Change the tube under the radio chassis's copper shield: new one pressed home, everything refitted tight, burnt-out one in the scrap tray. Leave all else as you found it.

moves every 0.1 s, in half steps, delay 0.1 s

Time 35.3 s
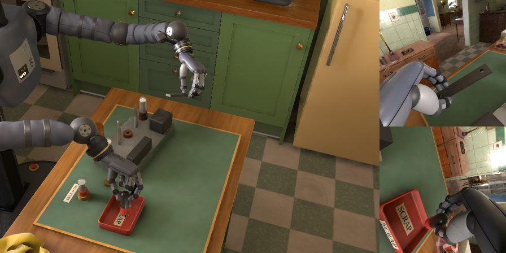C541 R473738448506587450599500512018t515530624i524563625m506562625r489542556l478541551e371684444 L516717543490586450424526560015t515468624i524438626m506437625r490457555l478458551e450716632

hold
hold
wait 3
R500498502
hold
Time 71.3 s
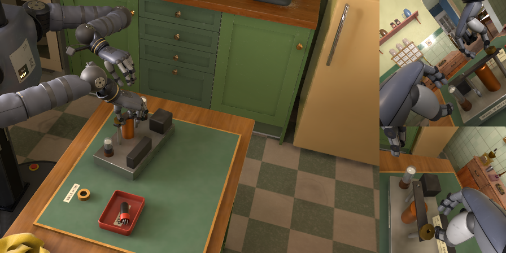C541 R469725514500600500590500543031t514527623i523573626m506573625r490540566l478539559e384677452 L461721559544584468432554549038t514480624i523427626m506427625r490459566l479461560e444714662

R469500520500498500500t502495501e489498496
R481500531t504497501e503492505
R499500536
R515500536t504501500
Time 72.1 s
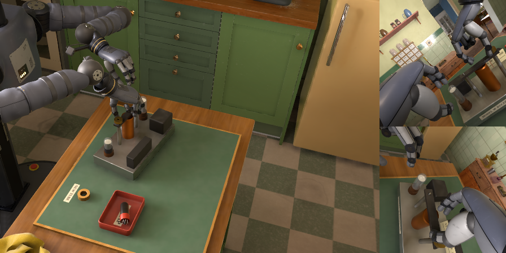C541 R467725522500600500590500543039t519518625i523573626m506573625r490540566l478539559e388675455 L461720559544584468432554549038t514480624i523427626m506427625r490459566l479461560e444714662

R512502451
R497502446t495499500
R478502459t496497500
R459500479t498497500e460502477
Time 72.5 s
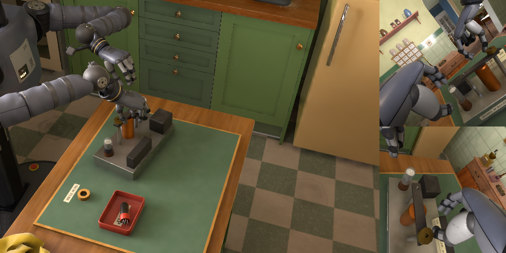C541 R471725515500600500590500543032t516526624i523573626m506573625r490540566l478539559e386678453 L461721559544584468432554549038t514480624i523427626m506427625r490459566l479461560e444714662

R453498502t500498500
R457498522
R470500524
hold
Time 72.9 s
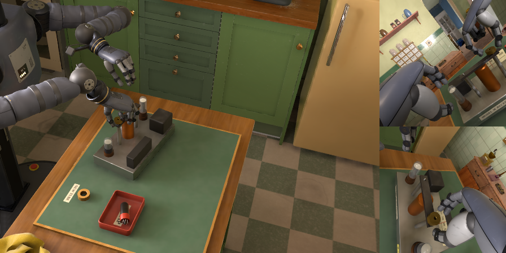C541 R462725513500600500590499543035t514522624i523573626m506573625r490540566l478539559e379678449 L461720559544584468432554549038t514480624i523427626m506427625r490459566l479461560e444714662

hold
hold
Ri500497499
Rt501504500i500493499m500495500
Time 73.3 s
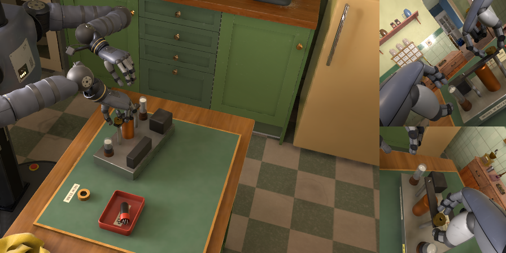C541 R460725514500600500590500544035t514522624i523573626m506573625r490540566l478539559e379678449 L461721559544584468432554549038t514480624i523427626m506427625r490459566l479461560e444714662

hold
R500502500
Rt500503500i500496500m500495500
hold
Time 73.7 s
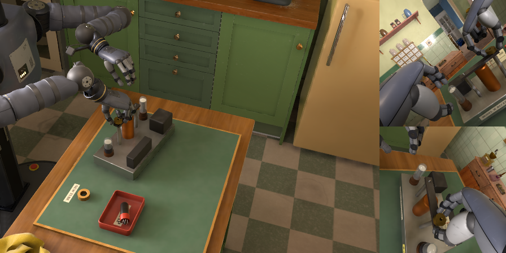C541 R460725515500600500590500544026t515526624i523566625m506568625r490540566l478539559e379678449 L461721559544584468432554549038t514480624i523427626m506427625r490459566l479461560e444714662

Rt500502500i500499500m500495500
Rt500503500i500502500m500495500
R500500500t500499500i500499500m501500500
Rt501508498i500495499m500497498r500500499l501500499
Rt501514496i499492498m500494497r500500497l501500497
Rt501512497i499494498
Rt501513497i499493498r500500497
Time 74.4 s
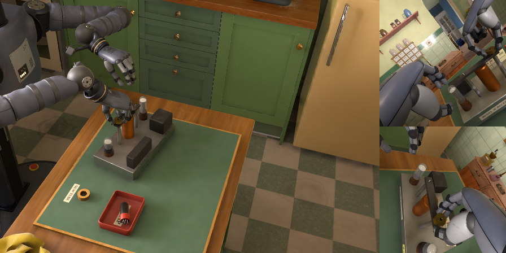C541 R460725514500600500590500544021t515528624i524564625m506563625r490540565l479539558e379678449 L461721559544584468432554549038t514480624i523427626m506427625r490459566l479461560e444714662

Rm500494498r500500497l501501497
Rt502514496m500493497
Rt502515496i499492498r500500497
Rm499492497r500500497l500500498
Rl500500498
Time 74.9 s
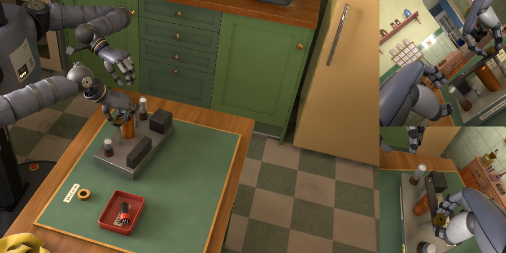C541 R460725514500600500590500544020t515529624i524564625m507563625r490540561l479540554e379678449 L461721559544584468432554549038t514480624i523427626m506427625r490459566l479461560e444714662

R500498502500512500500r500501497
R500498500500530500500l500501499
R500500500500552500500
R500500502500572500500e517462524
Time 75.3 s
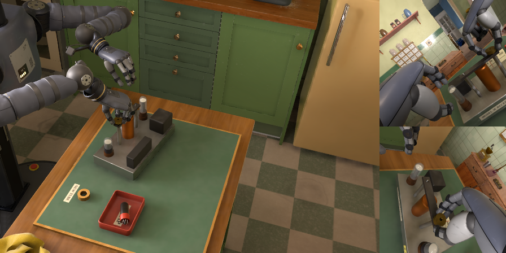C541 R460725514500600500594500534019t515528624i524563625m506563625r490541557l479540552e379677450 L461721559544584468432554549038t514480624i523427626m506427625r490459566l479461560e444714662

R500500502500582500500t502516496r499501499l500501499
R500500500500586500500t502517495i499491497
R500500500500588500500t503519494i498491497m500491496r500501499e548452555
R500500500500588500500t504520494i498491497m500490496r500501499
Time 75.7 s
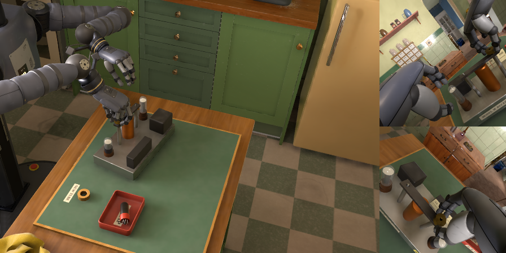C541 R460725515500600501599500486019t514528624i524563625m506563625r490542557l478541551e385669456 L461721559544584468432554549038t514480624i523427626m506427625r490459566l479461560e444714662

R500498500500588500500t506520494
R500498500500588500500
R500500498500576500500e544476562
R498500498500558502500
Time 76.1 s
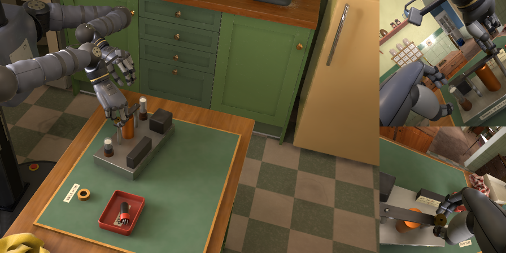C541 R460725515501600500564500424018t512530624i524562625m506563625r490543556l478542551e396661470 L461721559544584468432554549038t514480624i523427626m506427625r490459566l479461560e444714662

R498498498500536502500t509519494
R500500500500516500500
Rt510519494i498490497
hold
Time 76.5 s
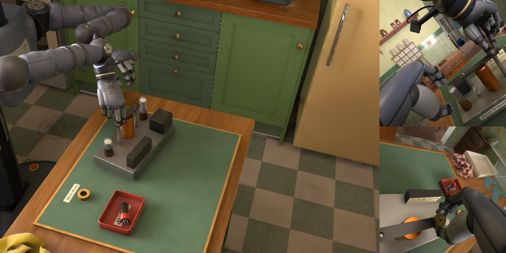C541 R460725515500600500540500408017t511530624i524563625m506561625r490543556l478542551e401659477 L461720559544584468432554549038t514480624i523427626m506427625r490459566l479461560e444714662

hold
R502500500500508500500t511520494
R502500500500522500500
R502500500500532500500
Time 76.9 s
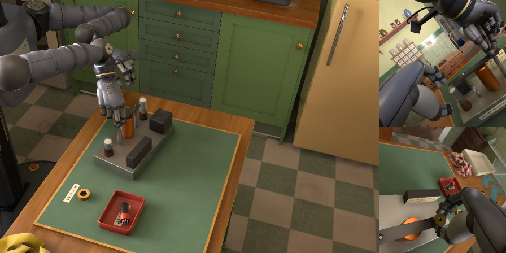C541 R460725514500600500535499406017t511530624i524562625m506561624r490543556l478542551e401659477 L461720559544584468432554549038t514480624i523427626m506427625r490459566l479461560e444714662

R504500501500536500500
R504500501500528500500t513520493
hold
hold
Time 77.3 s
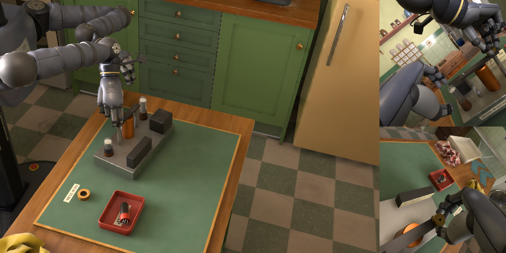C541 R460725514500600499515499401017t510530623i524563625m506561624r490543556l478542551e405659481 L461720559544584468432554549038t514480624i523427626m506427625r490459566l479461560e444714662

Rt514519494m500493498
Rt507509498i499495499m500497499
Rt500499500i499500500m500501500
Rt500498500i500501500m500502500
Rt501497500i500503500m500503500
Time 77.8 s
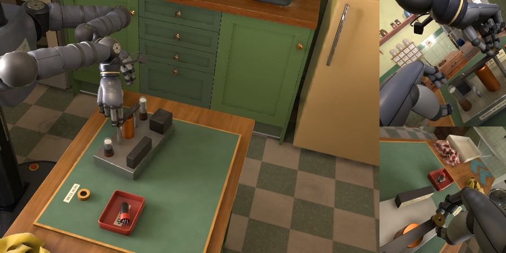C541 R460725514500600499515499401019t509529624i524564625m506561625r490543556l478542551e405659482 L461720559544584468432554549038t514480624i523427626m506427625r490459566l479461560e444714662

Rt501497500i500504500m500504500
Rt503492500i500509500m500510500r500499502l500499501
Rt505482500i500516500m500519500r500499504l500499503
Ri500516500m500518500r500497505l501497504
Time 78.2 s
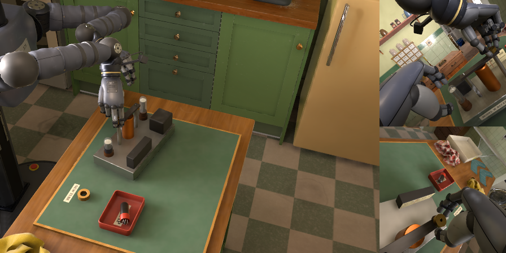C541 R460725515500600499514499401028t510524624i524568625m506567625r490542556l478541551e405659482 L461721559544584468432554549038t514480624i523427626m506427625r490459566l479461560e444714662

Rt503490501r500499506l501499505
hold
Rr500501503l500500503
Rr500500502
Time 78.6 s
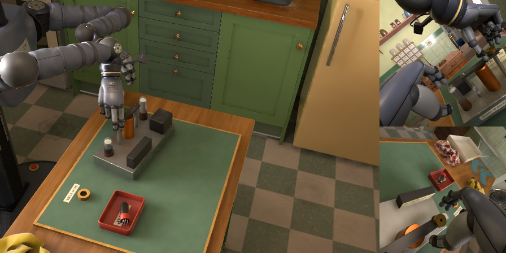C541 R460725515500600499515499401060t515509625i524584625m506584625r490540563l479540557e405659482 L461721559544584468432554549038t514480624i523427626m506427625r490459566l479461560e444714662

R500490500m500500501r500500502l500500502
R500476500500500498500
R496464499500494492500r500500501
R490456498495484483500
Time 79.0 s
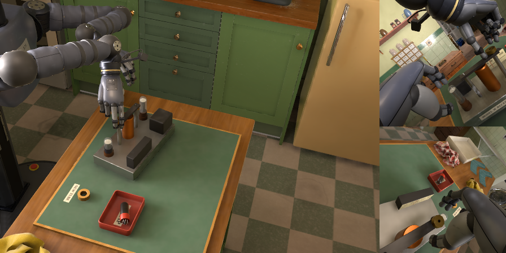C541 R460722515501600499515499401060t515509625i524584625m506585626r490541565l478539559e404658482 L461721559544584468432554549038t514480624i523427626m506427625r490459566l479461560e444714662

R480460490492476478500
R466468479493474476500
R459476471495476476500
R457478471493476476500
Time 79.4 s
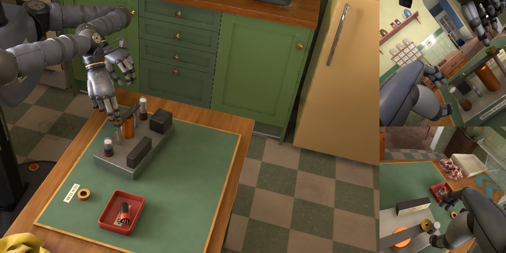C541 R456714511518598496531491405060t515509625i524584625m506585626r490540566l478539559e395654475 L461721559544584468432554549038t514480624i523427626m506427625r490459566l479461560e444714662

R457480471493476476500e427500446
R457480471493476476500
R460482475494478478500
R468486479495482483500
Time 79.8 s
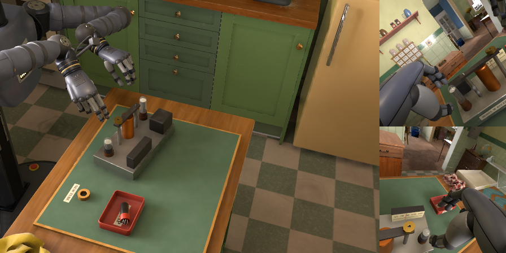C541 R447710505536593496545479413060t515509625i524584625m506585626r490540566l478539559e380655463 L461721559544584468432554549038t514480624i523427626m506427625r490459566l479461560e444714662

R480490486496488489500
R493496494
hold
R500500502
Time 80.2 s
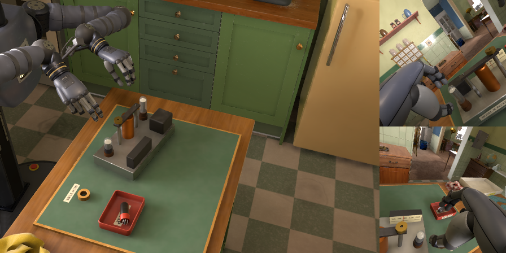C541 R444708503543590498549474417060t515509625i524584625m506585626r490540566l478539559e371659456 L461720559544584468432554549038t514480624i523427626m506427625r490459566l479461560e444714662

hold
hold
hold
hold
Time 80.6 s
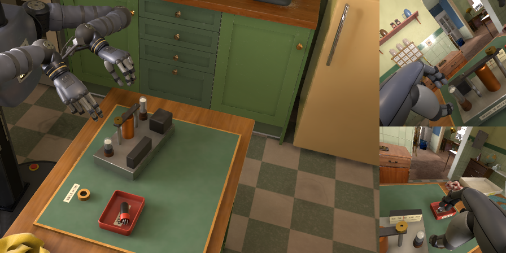C541 R444708503543590497549474417060t515509625i524584625m506585626r490540566l478539559e371658456 L461720559544584468432554549038t514480624i523427626m506427625r490459566l479461560e444714662

hold
hold
R500500500
hold
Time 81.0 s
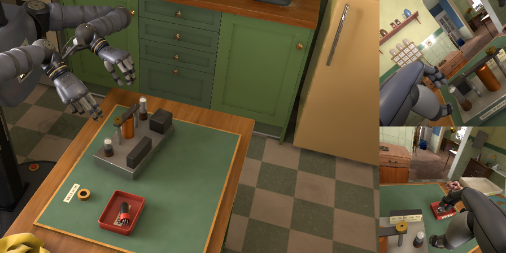C541 R444708503543590497549474417060t515509625i524584625m506585626r490540566l478539559e371658456 L461721559544584468432554549038t514480624i523427626m506427625r490459566l479461560e444714662

hold
hold
hold
hold
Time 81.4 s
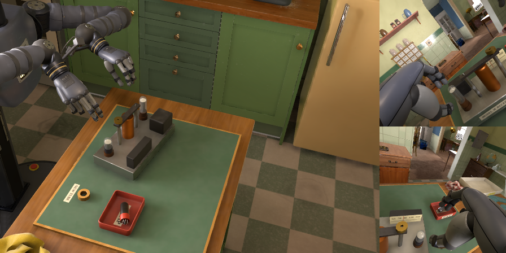C541 R444708503543590497549474417060t515509625i524584625m506585626r490540566l478539559e371658456 L461721559544584468432554549038t514480624i523427626m506427625r490459566l479461560e444714662

done
